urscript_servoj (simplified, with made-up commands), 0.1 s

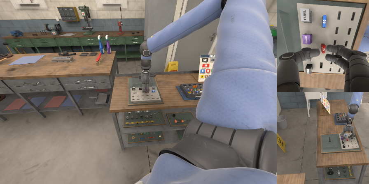R joints -35 128 14 117 -52 15 -9, 629 -512 57, 0 -1 -100, -85 53 -1, 15, tips 0 -20 158, 15 18 160, -15 18 160. Torso joints 646. Base. Head -37 40. Camera 123 -59 611, 61 -46 -65, -61 -80 0
servoj([-0.6189, 2.2357, 0.2411, 2.0373, -0.9123, 0.2545, -0.1576])
rq_move(229)
set_thumb([0.000, -0.020, 0.158])
set_index([0.015, 0.018, 0.160])
set_middle([-0.015, 0.018, 0.160])
set_torso([0.646])
set_base([0.000, 0.000, 0.0000])
set_head([-0.6502, 0.7003])

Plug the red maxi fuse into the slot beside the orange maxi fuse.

servoj([-0.6222, 2.2307, 0.2398, 2.0466, -0.9101, 0.2446, -0.1447])
set_thumb([0.000, -0.019, 0.158])
set_head([-0.6477, 0.7006])
